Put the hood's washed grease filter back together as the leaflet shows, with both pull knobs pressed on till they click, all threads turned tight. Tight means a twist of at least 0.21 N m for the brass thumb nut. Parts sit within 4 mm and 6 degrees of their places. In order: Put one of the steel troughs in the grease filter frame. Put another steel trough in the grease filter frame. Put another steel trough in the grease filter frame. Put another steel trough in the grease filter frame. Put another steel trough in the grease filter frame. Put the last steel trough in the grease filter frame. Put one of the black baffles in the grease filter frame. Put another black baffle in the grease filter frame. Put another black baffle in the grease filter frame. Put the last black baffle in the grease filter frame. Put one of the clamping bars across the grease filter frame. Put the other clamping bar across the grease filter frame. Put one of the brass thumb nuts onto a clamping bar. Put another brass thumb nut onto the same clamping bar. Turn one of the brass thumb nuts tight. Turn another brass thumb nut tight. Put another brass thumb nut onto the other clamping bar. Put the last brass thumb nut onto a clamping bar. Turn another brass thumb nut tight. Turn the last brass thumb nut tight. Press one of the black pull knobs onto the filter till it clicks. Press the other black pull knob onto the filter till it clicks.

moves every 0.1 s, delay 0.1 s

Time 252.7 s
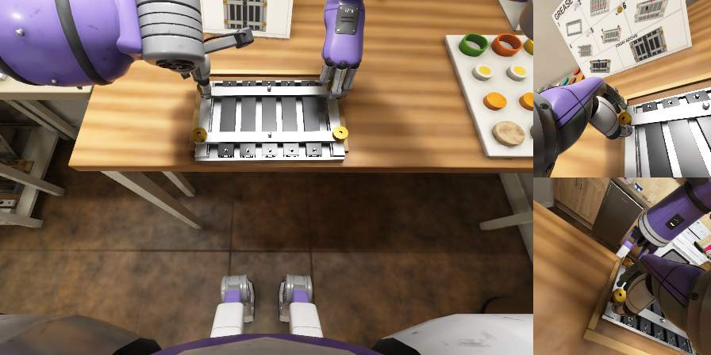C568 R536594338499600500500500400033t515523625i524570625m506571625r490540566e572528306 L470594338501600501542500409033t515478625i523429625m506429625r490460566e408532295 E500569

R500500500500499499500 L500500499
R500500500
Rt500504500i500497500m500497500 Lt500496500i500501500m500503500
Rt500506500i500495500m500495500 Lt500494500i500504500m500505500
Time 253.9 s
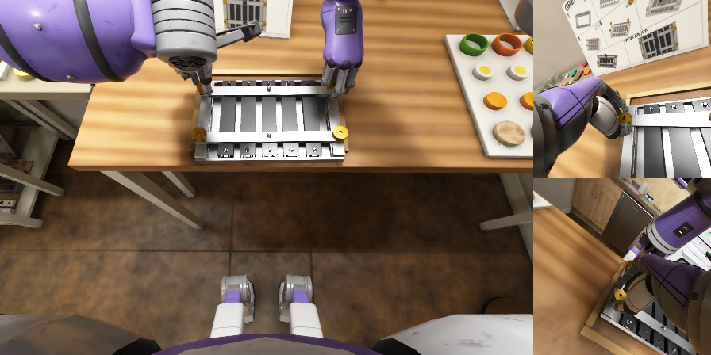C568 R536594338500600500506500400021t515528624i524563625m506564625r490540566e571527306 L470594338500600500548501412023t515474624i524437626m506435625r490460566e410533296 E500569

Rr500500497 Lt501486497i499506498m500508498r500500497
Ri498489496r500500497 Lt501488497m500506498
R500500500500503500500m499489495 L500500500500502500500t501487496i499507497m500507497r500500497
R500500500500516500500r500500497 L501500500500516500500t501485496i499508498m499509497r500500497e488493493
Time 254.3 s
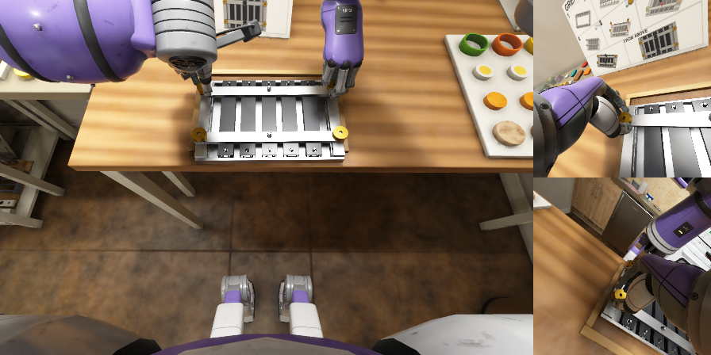C568 R536594338500600500506500400019t516530624i524563626m507564625r490540562e571527306 L470594337500600500548500412020t515473624i524438626m506437625r490460563e410533296 E500569

R500500499500532500500 L501500500500532500500i499508498
R500500499500543500500e530502489 L501500499499543500500t501484496r500500497
R500500499500549500500r500501498 L501500499499550500500t501484495m500508496r500499497e469488473
R500500499500551500500 L501500498500551499500t501481494i498508497m500509496
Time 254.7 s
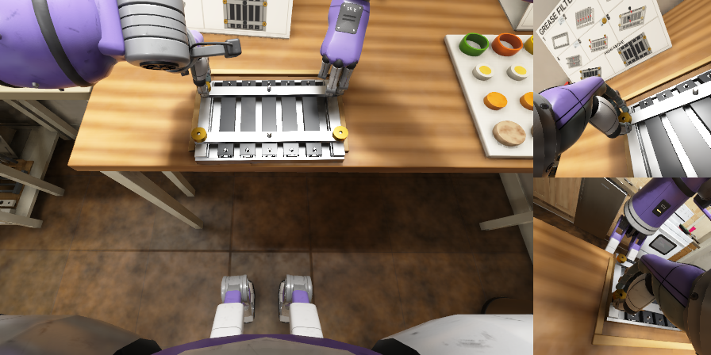C568 R536594338501600500464500407019t515530624i524563625m506564625r490540559e579528303 L470594337499600500508500400019t516472624i524439625m506438625r490460560e402529290 E500569

R500500499500549501500 L501501498500549499500t501479493i498510496m500511495r500499498e482485482
R501500499500542501500r500501499 L501501498499543499500r500499498e493480493
R501500499500535501500 L500500498499535499500m500512495
R500500499500532501500e524493481 L500500498500532499500r500499499
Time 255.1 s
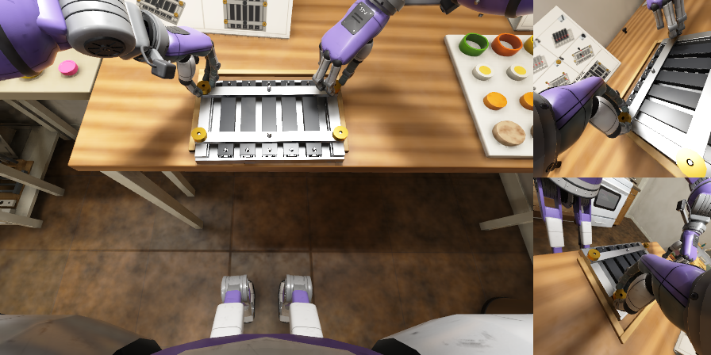C568 R536594337501600500411500453019t515530624i523562625m506564625r490542557e596528294 L470594337499600500440499420018t515472624i524439625m506437625r490459557e394523282 E500569

R500500499500532500500r500501499 L500500498500532500500
R500500499500531500500 L500500499500532500500
R501500500500531500500 L500500499499532500500e507507508
R501500500500531500500e513484487 L500500499499531500500
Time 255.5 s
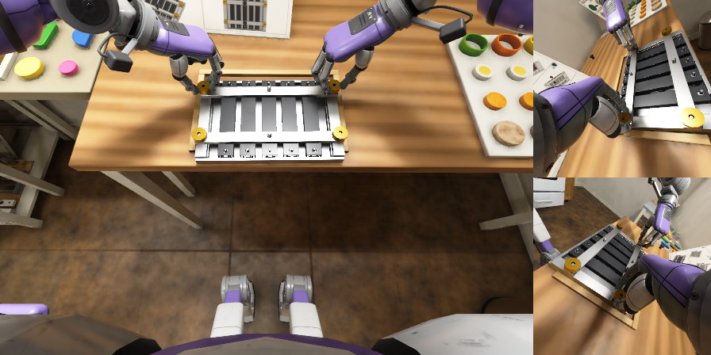C568 R536594337500600500400500500019t514530624i523562625m506564625r490543556e605525286 L470594337500600500410500457018t515472624i524440625m506438625r490458556e395521284 E500569

R501500499501530500500 L501500498500530500500
R501500499501529500500 L501500498500530499500
R501500499500528500500 L501500498500529500500
R500501499499528500500e502494496 L500500498500529500500e517505515
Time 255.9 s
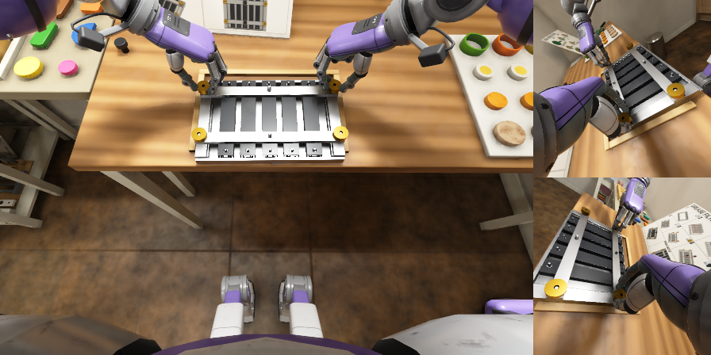C568 R536594337500600500410500545018t514531624i524563625m506565625r490543556e609518282 L470594337500600500400500502018t515472624i524440625m506438625r490458556e399525288 E500569

R500501499500529500500e506510494 L500500498500530500500
R500500499500530499500e506522494 L500500498500530501500
R501500499500532499500 L500500499500531501500i498508497r500499500
R501501500500540499500 L500500499500539501500
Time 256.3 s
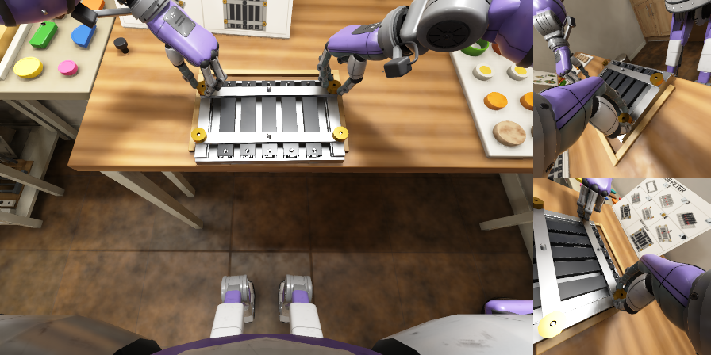C568 R536594336500600499437501578018t513531624i523563625m506565625r490543556e611521280 L470594336501600500410501544018t515473624i524440625m506438625r490458556e407528294 E500569

R500501501501547499500 L499500499500547501500e538501522
R500500501501551499500t505521493m500487495 L499500500500551501500
R500500501501552499500e468512530 L499500500500551501500e540497517
R500500501500548499500 L499500500501547501500
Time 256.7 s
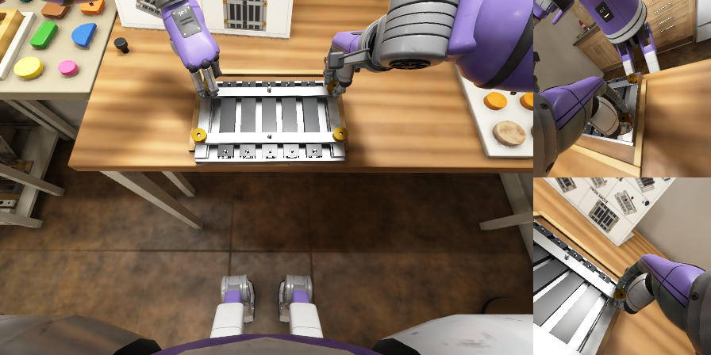C568 R535594336499600499498501600018t514531624i524563625m506565625r490543556e606528285 L470594336501600500457501590018t516473624i523440625m506439625r490457556e422529303 E500569

R499500501500539499500 L499500500501539501500
R499500501500523498500 L499500500500523502500t499478493
R500500500500508498500 L499500500500508502500
R500500500
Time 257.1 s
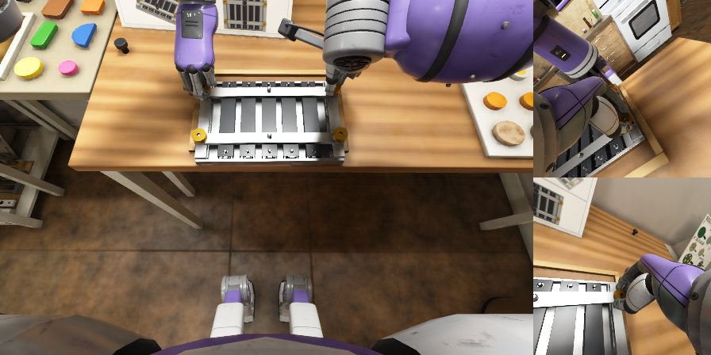C568 R535594337499600500552500585018t515530624i524563625m507565625r490543556e594532294 L470594336501600499511501599018t517473624i523440625m506439625r490457556e432528307 E500569

hold
Rt502516495i499492498m499491497 Lt498484495i499506498m500508496
Rt501506499i500497499m500497499 Lt499494499i500502500m500503499
Rt500499500i500501500m500501500 Lt500501500i500499500m500499500
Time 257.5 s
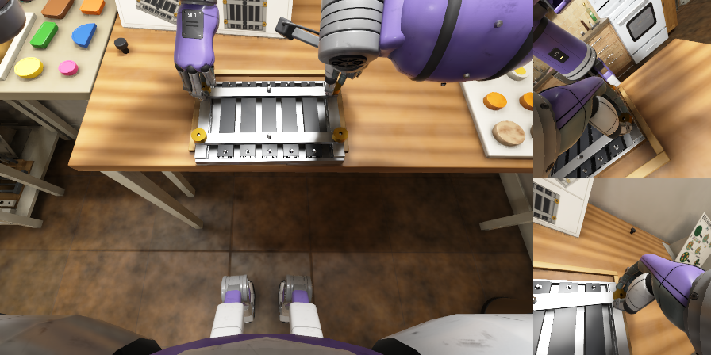C568 R535594337500600500553500585019t515530624i524563625m506565625r490543556e594532295 L470594336501600499512501599019t516473624i523440625m506439625r490457556e433528307 E500569

Rt500499500i500501500 Lt500501500i500499500
R500500500500497500500t500499500i499502500m500502500 L499500500501497500500t500501500i500498500m500498500
R500500500500483500500t501498500i500502500m500502500e513493492 L500500500501483500500t500502500i500497500m500498500e491499498
R500500500500468500500t501494500i500506500m500506500r500499502 L500500500500468500500t500505500i500493500m500492500r500501501
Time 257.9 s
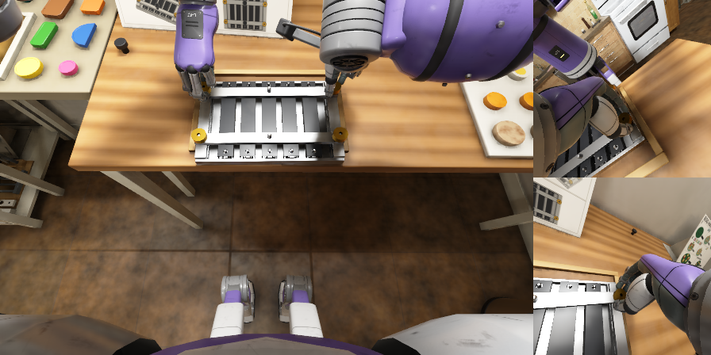C568 R535594337500600500548500588023t515528625i524565625m507567625r490543556e594532295 L470594336500600500507500600023t516476624i523438625m506437625r490457556e432528307 E500569

R501500499500457500500t500494500i500505500r500499505 L501500500500457500500t499504500i500493500r500502505
R502500499500451500500m500502500r500497506e533488471 L501500499500451500500t499501500r500503506e464501485
R502499499500449501500t500499500r500498506 L500500499500449500500r500502506
R501500499499450501500r500499505 L500500500500450499500t499498500i500499500r500501505e459498478
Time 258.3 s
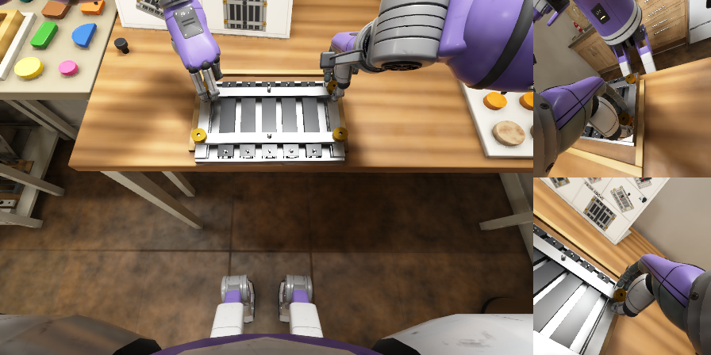C568 R536594337501600500485501599034t515522625i524570625m507572625r490541561e606527285 L470594336499600500444499583034t515479624i523430625m506429625r490460561e421529302 E500569

R501500500500456501500t500501500r500500504e511482488 L501500500500456499500
R501499501501465501500 L501499500500466499500t500499500r500500502
R502499501500469501500 L500500501500469499500
R502500501500471501500 L500500501500470499500r500500501
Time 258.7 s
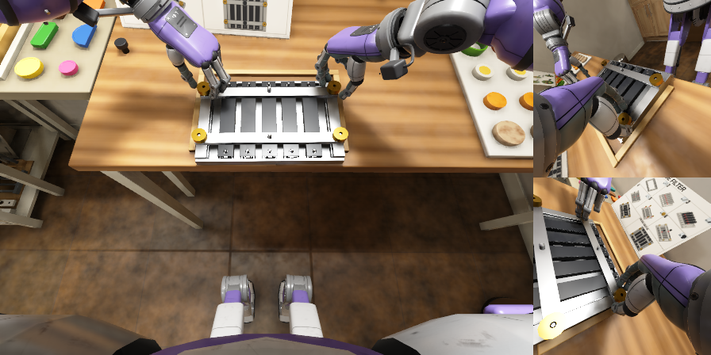C568 R536595336501600500430501571033t515523625i524570625m507571625r490540566e611521280 L470594336500600500406500535033t515477624i523430625m506429625r490460565e406528294 E500569

R501499502500470500500e495498506 L500500500500470500500e482491485
R500499501500469500500 L501500500501470500500
R500499501500469500500 L501500500501470500500
R500501500500470500500e491511510 L500500500500470500500e491482491
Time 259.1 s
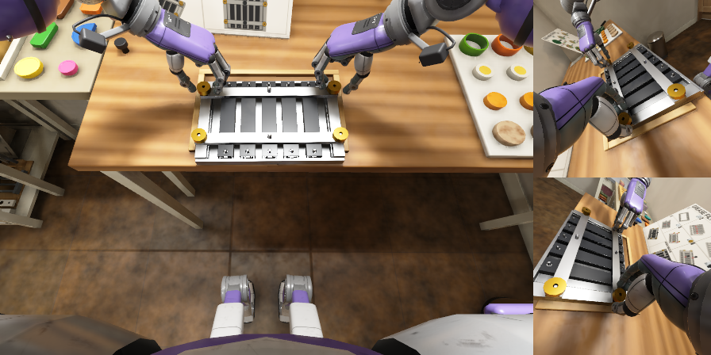C568 R536594337501600500406501533033t515523625i524570625m507571625r490540566e609520282 L471594336499600500401499489033t515477624i523430625m506429625r490460566e398524287 E500569

R499500500500471501500 L500500501500471500500
R500500500500471501500 L500500500500471499500
R500501500500471500500 L500500499500472499500e496494495
R500500500500471499500 L500500500499471500500e494509494
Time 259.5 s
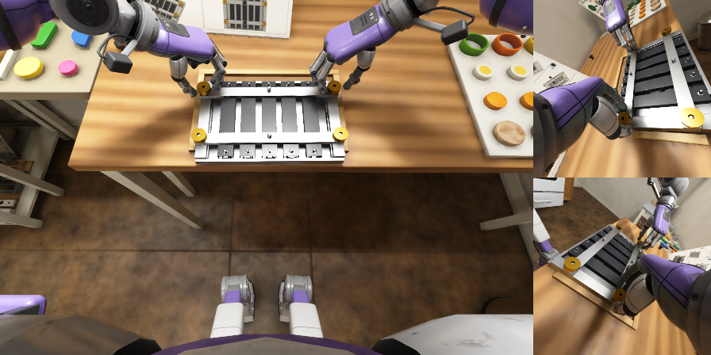C568 R536594337499600500401499489033t515523625i524570625m507571625r490540566e604525287 L470594336500600500415500448033t515477624i523430625m506429625r490460566e395517284 E500569

R500500501500470499500 L500500501500470500500e494522494
R500500501500469500500 L499500502501469500500
R499501501500462500500e468502522 L499500501500461500500
R499500501500454499500 L500499502500453500500
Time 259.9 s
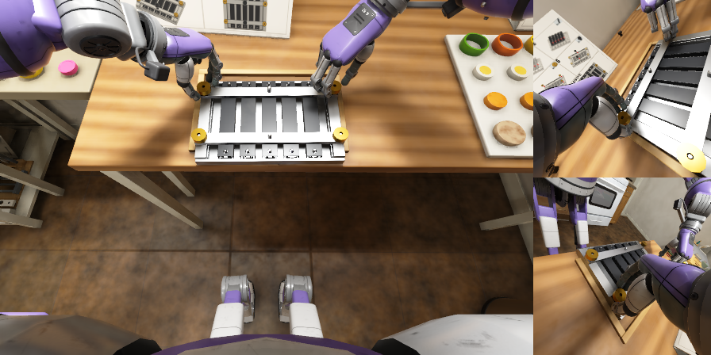C568 R536594337499600500417499445033t515523625i524570625m507571625r490540566e596528294 L470594336500600499447499415033t515477624i523430625m506429625r490460566e393523282 E500569

R499500501500450499500 L500500502501449500500
R500501501500449499500e459498519 L499500501501449501500
R500500501500454499500 L499500500500453501500
R500499500501461499500 L499500500500460501500
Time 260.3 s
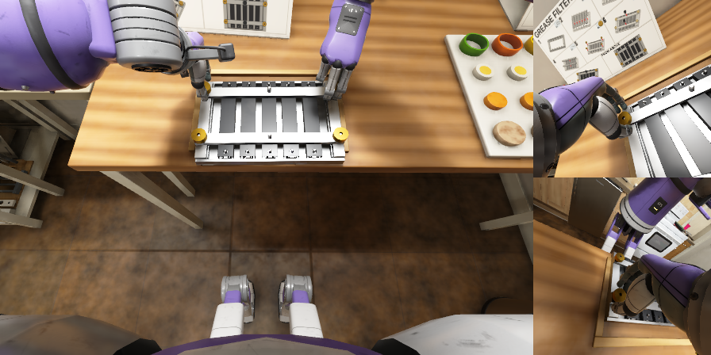C568 R536594337499600500476499403033t515523625i524570625m507571625r490540566e578528304 L470594337501600500519500402033t515477624i523430625m506429625r490460566e402529290 E500569

R499500500501475499500 L500500499500475501500
Le509499506
R500500500500499499500
hold
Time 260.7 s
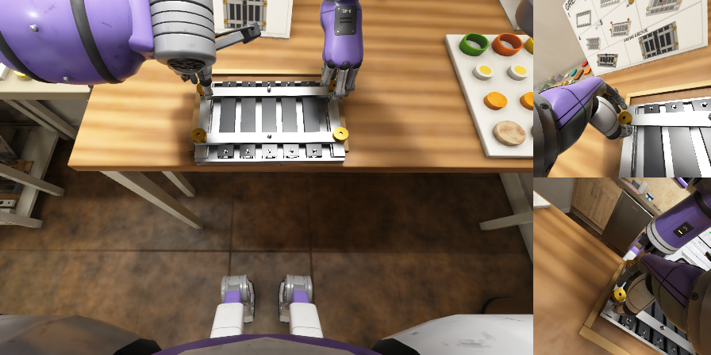C568 R536594337500600500506500400033t515523625i524570625m507571625r490540566e571527306 L470594337500600501548501412033t515477624i523430625m506429625r490460566e410532296 E500569

R500501500
hold
hold
R500501501
hold
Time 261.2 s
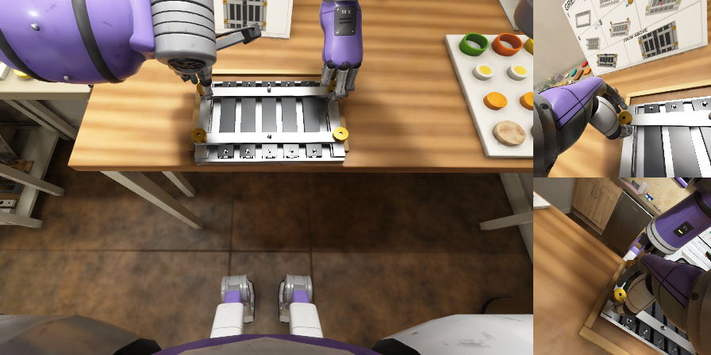C568 R536594337500600500506500400033t515523625i524570625m507571625r490540566e571527306 L470594337500600500548500412033t515477624i523430625m506429625r490460566e410532296 E500569

R500500500
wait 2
Rt500506500i500495500m500495500 Lt500495500i500504500m500505500
hold
Rt500506500i500495500m500495500 Lt500495500i500504500m500505500
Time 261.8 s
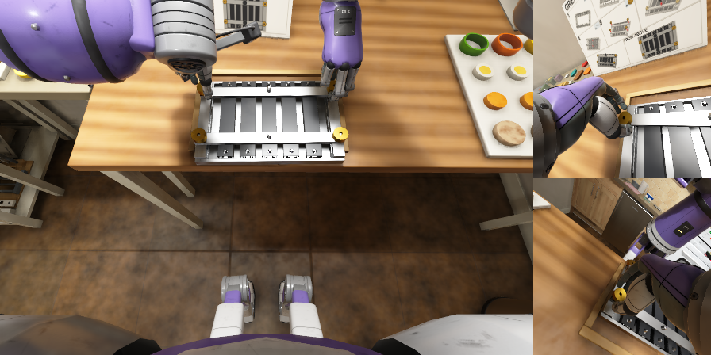C568 R536594337500600500506500400028t515526625i524568625m507568625r490540566e571528306 L470594337500600500548500412028t515475624i523432625m506432625r490460566e410532296 E500569

Rt500505500i500499500m500495500 Lt500501500i500504500m500505500
Rt499500500m500499500 Lt500501500i500504500m501505500
Rt500508498i499495499m500496499r500500499 Li500504500m501505500
Rt501515495i499491498m499493497r500500497 Lt500498500i501500500m500501500
Rt501516495m499492497 Lt501490498i500503499m499504498r500500499
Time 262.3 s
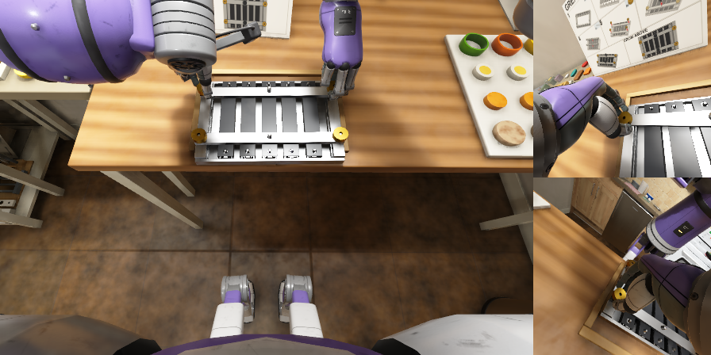C568 R536594337500600500506500400022t515529625i524566626m507566626r490540566e571528306 L470594337500600500548500412023t515475625i523436625m507437626r490460566e410532296 E500569

Rt501516495i499490497m499491496r500500497 Lt501481495i499507497m499507496r500500497
Rt501516495r500500497 Lt502477492i498511496m500511495
R500500500500507500500m500491497 L500500500500507500500t502478493r500500497
R500500500500523500500t501517495r500500497e513499495 L500500500500522500500t502478493i498511497m500511495r500500497
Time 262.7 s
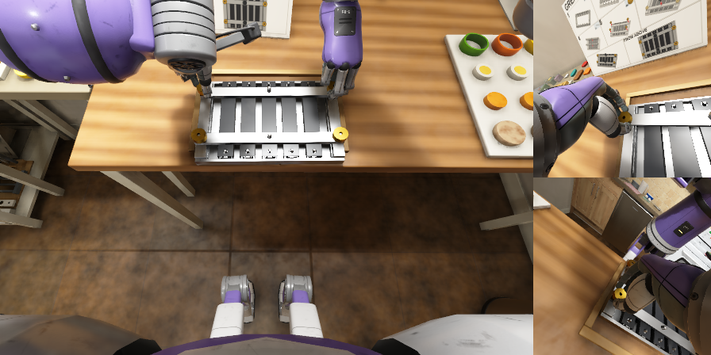C568 R536594337500600500506500400019t515531624i524565625m505565625r490540562e571528306 L470594337500600500548500412020t515472624i524437625m506438625r490460564e410532296 E500569

R501500500500537500500t502518494 L501500501500537500500r500500497
R501500500500546500500i498490497r500501497 L502500500500547500500m499510496r500500497e468490474
R501500500500550500500t503519493m500491496 L502500499500551499500
R502500500500551501500t503520493i498489497m500490496r500501498e544497478 L502501499499551499500r500499497e477486477
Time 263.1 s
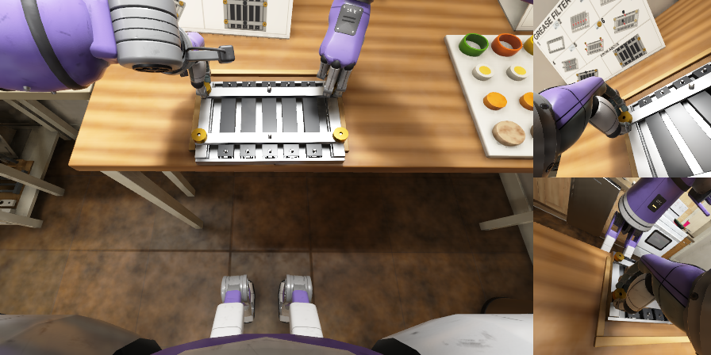C568 R536594337501600500457500410019t515531624i524565625m506564625r490541559e580528303 L470594337499600500500500400019t515472624i523437625m506438625r490460560e400529288 E500569

R502500499500548501500t503522492i498488496r500501498 L502501498499548499500e487481487
R501500499500540500500 L501500498500540499500
R501500499500533500500r499501499 L501500498500534499500r500499499
R501500499501531501500m500490496 L501501498500531500500
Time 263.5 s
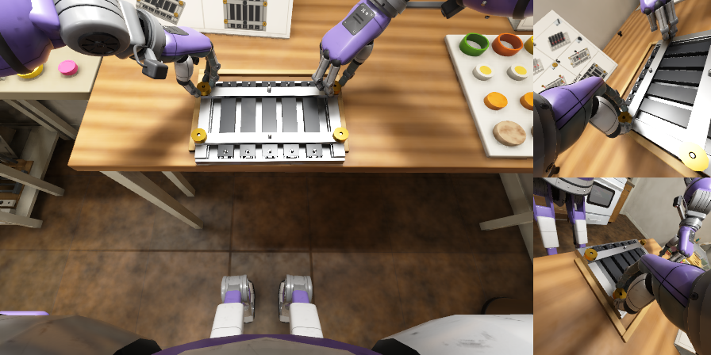C568 R536594337501600499409500459018t515531624i525564625m506564625r490542556e597527293 L470594336500600500435500424019t515472624i523437625m506438625r490459557e393522281 E500569

R501500499501531501500e521492481 L501501498500531500500e505495506
R501500499500530500500 L501500498499531500500r500499499
R501500499500530500500 L501501498499531500500e508508509
R501500499500530500500e511483488 L501500498500530500500
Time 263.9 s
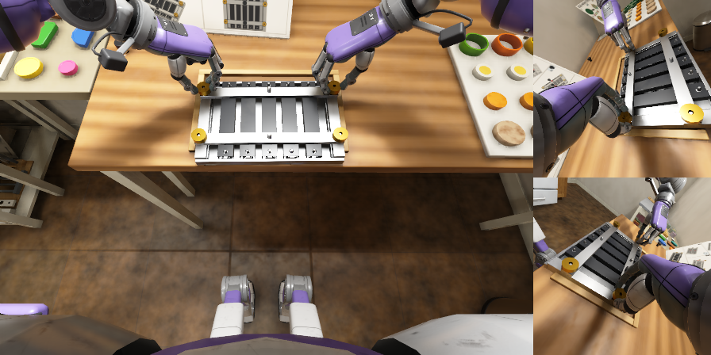C568 R536594337500600500400500505018t514531624i525564625m506564625r489543556e606524286 L470594337500600500408500461019t515472624i523437625m506438625r490458556e395521283 E500569

R501500499500528500500 L501500497500529500500
R501500499500528499500 L501500497499529500500
R501500498500527499500 L501500497499529500500
R501500498500527500500e504499495 L501500497500528500500
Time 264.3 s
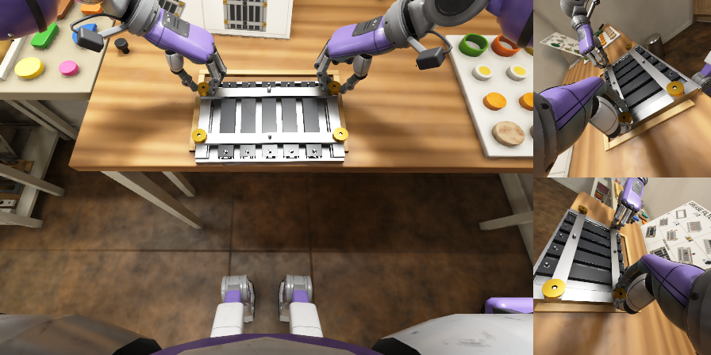C568 R537595337500600500412500547018t515531624i525564625m506564625r489543556e609517282 L470594337500600500400500504019t514472624i523437625m506438625r490457556e399525288 E500569

R500500498500528500500e507516493 L501500497500528501500
R500500498500529500500t505521493m500489496e506524494 L501500498500529501500
R501500499500532500500 L500500498500532501500e525501518
R500500499500540499500 L499500498500540501500
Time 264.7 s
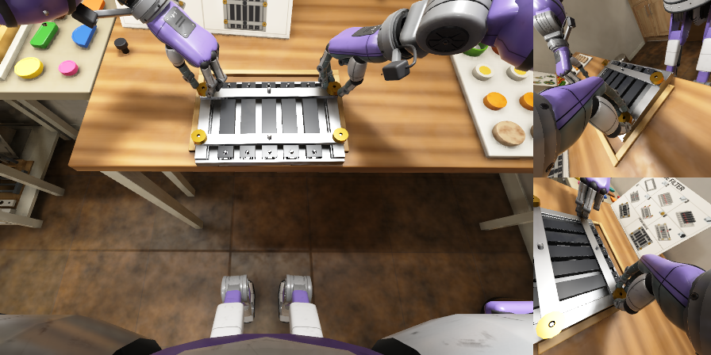C568 R536595336500600500434500575018t514531624i525564625m506565625r489543556e611521279 L470594336501600500408500540019t515472624i523438625m506439625r490457556e407528294 E500569

R499500500500547499500i497487496 L499501499500547501500
R499500500500552500500 L499501499500552501500e543500522
R499500500500551500500 L499500499500550502500
R499500500500546499500 L498500499500546502500
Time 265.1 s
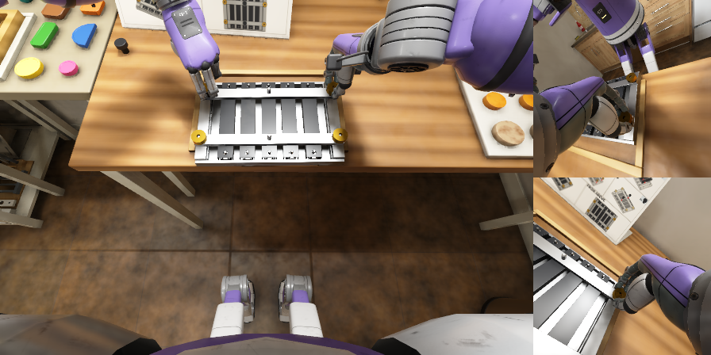C568 R536595336499600500501500600018t516531624i525564625m506564625r489543556e605528286 L470594336502600500459500591019t516472624i523437625m506439625r490457556e422529303 E500569

R499500500500538498500e469508524 L498500500500538501500e524496509
R499500500500522498500 L499500500500521501500
hold
L499500500500501501500
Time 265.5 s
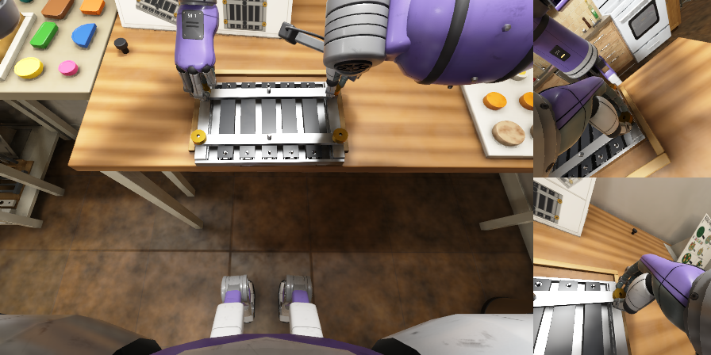C568 R536595336499600501552500585018t516531624i524564625m506564625r489543556e594531295 L470594336501600500511500599019t516472624i523437625m506439625r490457556e432527307 E500569

hold
Rt502516495i498491497m500493497 Lt500484496i499508498m500506498
Rt501505499i499497499m500498499 Lt500495499i500502499m500502499
Rt500499500i500501500m500501500 Lt500501500i500499500m500499500
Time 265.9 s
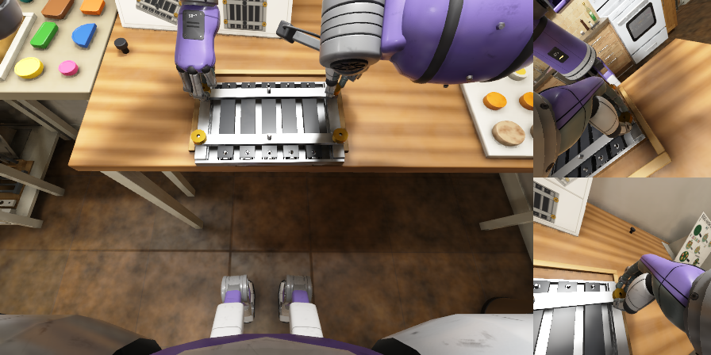C568 R536595336500600500553500585019t516531624i524564625m506564625r489543556e594531295 L470594336500600499512500599019t515472624i523437625m506439625r490457556e433527307 E500569

Rt500499500i500501500m500501500 Lt500501500i500499500m500499500
R500500500500495500500t500498500i500502500m500502500 L499500500500496500500t500501500i500498500m500498500
R500500500500481500500t500498500i500502500m500502500 L499500500500481500500t500502500i500497500m500498500
R501500500500467500500t500494500i500505500m500505500r500499502 L500501500500466500500t500505500i500494500m500493500r500501502
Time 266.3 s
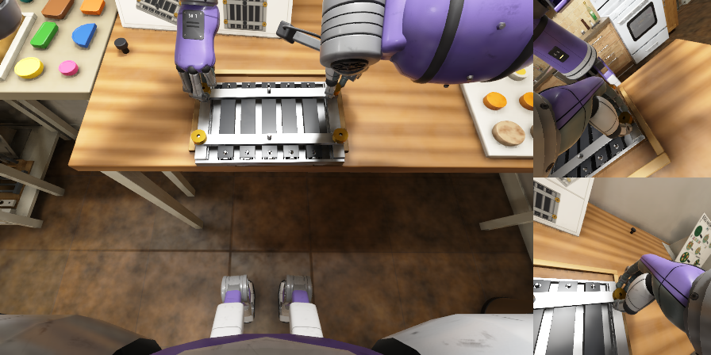C568 R536595336500600500552500585023t515528625i525566625m506566625r489543556e594531295 L470594336500600500511500599023t515475625i523436625m506437625r490457556e432527307 E500569

R501500499500456500500i500504500r500499505e532489474 L501500499500456500500m500493500r500501505e470501489
R501500499500451500500i499502500r501497506 L501500499500451500500t500501500r500501505
R502500500500449501500t500499500r501498506 L500499500500449500500r500501506
R502500500499450501500r501499505e519484479 L500499500500451499500r500501505e460497478
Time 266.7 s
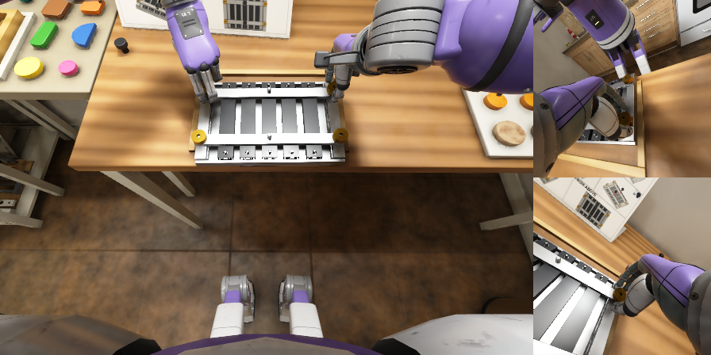C568 R536595336501600500492500600033t515523625i524571625m506571625r489541560e606527285 L470594335499600500450500587034t515479625i523430625m506429625r490459560e420528302 E500569

R502499500500458501500r500500504e509478490 L501499500500459499500r500501504
R501498501500465501500 L501500501500465499500
R501500501500469501500 L501500500501469499500r500500501
R501500502500470501500 L500499500501470500500
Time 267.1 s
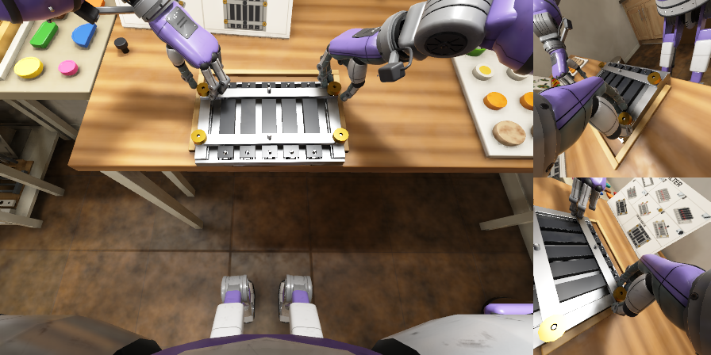C568 R536594336501600499433501575033t515523625i524570625m506571625r490540566e611520279 L470594336500600499408500539033t515478625i523430625m506429625r490460565e406527294 E500569

R501500501500470500500 L500500500500470500500e482491484
R500499501500471500500 L500500500500470499500
R500500501500471500500 L500500501500471499500e488487488
R500501500500470500500 L500501500500472500500
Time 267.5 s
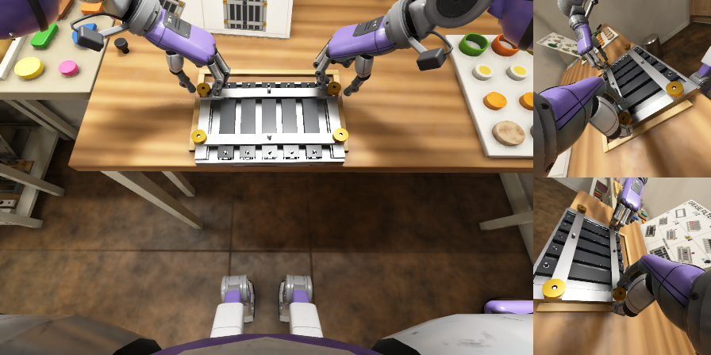C568 R537594336500600500410500543033t515523625i524570625m506571625r490540566e609520282 L470594336499600500400499500033t515478625i523430625m506429625r490460566e398524287 E500569

R499500500500471501500 L500500500500472500500e495479494
R500500500500472500500 L500500500500472500500
R500499501500471500500e484505516 L500499500500472500500e497492495
R500500501500471500500 L501500499500471500500e494511494
